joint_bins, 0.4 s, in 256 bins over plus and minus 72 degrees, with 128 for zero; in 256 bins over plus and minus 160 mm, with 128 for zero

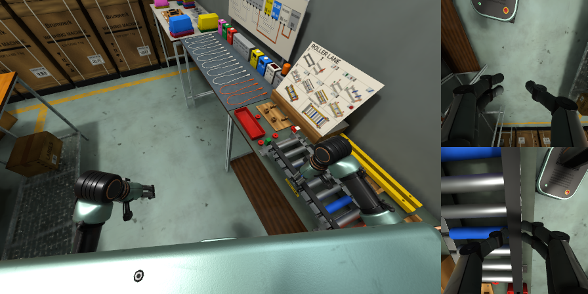R joints -12 40 122 37 -103 -89, 355 -362 100, 2 -5 -100, -33 94 -5, 17, tips 0 -17 145, 12 17 146, -12 17 146. L joints -19 19 140 17 -107 -66, 330 270 129, 21 0 -98, -15 99 -3, 36, tips 0 27 145, 12 -26 146, -12 -26 147. Torso joints 891. Base. Camera 123 -6 731, 56 -5 -83, -8 -100 0

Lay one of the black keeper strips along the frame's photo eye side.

128 126 128 126 127 127 5 128 128 128 128 128 128 128 128 128 128 128 128 128 128 128 73 128 128 128 128 128 128 128 128 128 128 128 128 128
